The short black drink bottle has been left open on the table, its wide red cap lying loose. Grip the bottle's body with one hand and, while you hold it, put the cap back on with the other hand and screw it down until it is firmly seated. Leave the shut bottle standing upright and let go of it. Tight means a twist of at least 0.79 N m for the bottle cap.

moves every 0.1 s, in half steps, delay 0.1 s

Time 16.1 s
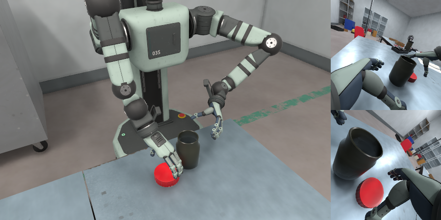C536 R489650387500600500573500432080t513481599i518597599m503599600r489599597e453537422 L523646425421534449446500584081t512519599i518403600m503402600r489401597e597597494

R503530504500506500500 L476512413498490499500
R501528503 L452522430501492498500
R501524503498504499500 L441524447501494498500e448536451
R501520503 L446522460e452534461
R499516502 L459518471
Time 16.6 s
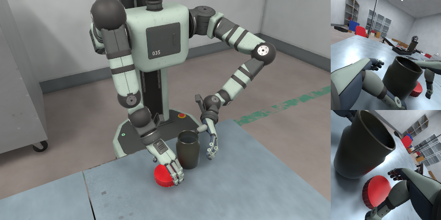C536 R490658387500600500570500429080t513481599i518597599m503599600r489599597e456543418 L513651405425534444440500580081t512519599i518403600m503402600r489401597e585600478

R499514502 L470510479
R499508502 L481508489
R499504502
hold
hold
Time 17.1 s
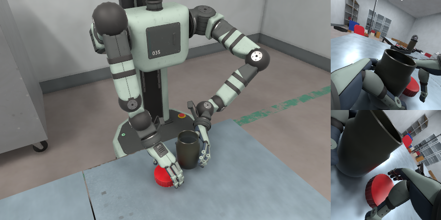C536 R490661387500600500570500429080t513481599i518597599m503599600r489599597e457546417 L508654401425535444440500580081t512519599i518403600m503402600r489401597e579604473

Rt500501500i500501500r500499500 Li500501501
Rt500504502i500497502m500496502r500496502 L500498504t500495502i500505502m500504502r500504502
Rt500507504i500493504m500493504r500493504 L501498507t500492504i500508504m500507504r500507504
Rt500510505i500490505m500490505r500490504 Lt500490505i500510505m500510505r500510505
R502500501t500510504i500490504m500489503r500489503 L500500504t500492504i500510504m500511503r500511503
Rt500510502i500490502m500489501r500490501 Lt500492502i500511502m500511501r500511501
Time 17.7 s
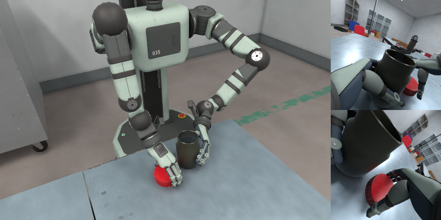C536 R490661387500600500570500429080t513489603i518590603m503590604r490590601e457546417 L508654402425535443440500580081t512511603i518411604m503410605r489410602e579604474

Rt500504501i500492501m500490500r500491500 Lt500502499i500498499m500511500r500510500
Rt500497499i500501500m500499500 Lt500499500i500502500m500499500r500505500
R499498502t500503501i500497501m500499501 Lt500493502i500504501m500498500r500501500
Rt500511503i500494502m500499501 Lt500486503i500509502m500500501r500503501
Rt500515503i500490502m500497500 Lt500486503i500508502
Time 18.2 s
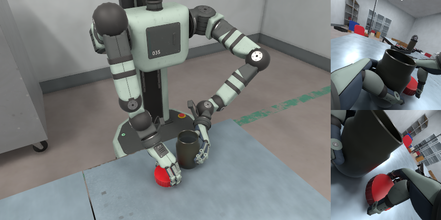C536 R490661387500600500570500429080t513490603i518585605m503583605r490580602e457546417 L508654402425535444440500580080t513509603i518416605m503417605r490419602e579604474

Rr500496501 Lt500484503i500510502m500507500
Rm500496500 Li500512501
R500496500 Lr500503500
R499488502500498500500r500497500 Lm500504500
R499470502500494500500 Li499509501
R499448502503488499500
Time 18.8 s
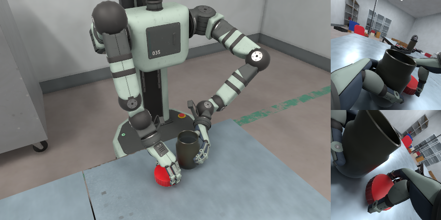C536 R490660387500600500571500430077t513493604i518583605m503583605r489579602e457545417 L508654402425535444440500580076t513507604i518419605m503419605r490419602e579604474

R498422499503478499500
R500404500504470497500
R499398502505466498500
R503398504505464498500
R516406512505464498500
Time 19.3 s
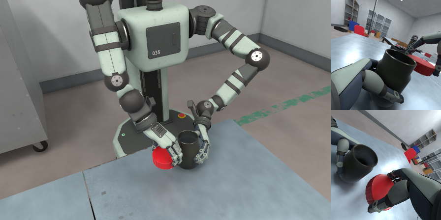C536 R490637387501600503586500448077t513493604i518583605m503583605r489579602e448531425 L508654402425535443440500580076t512507604i517419605m503419605r490419602e579604474

R533420527505464498500t498512502r501497500
R554454544505464498500
R570488554505466498500
R564512551505470498500
R550520540504476497500
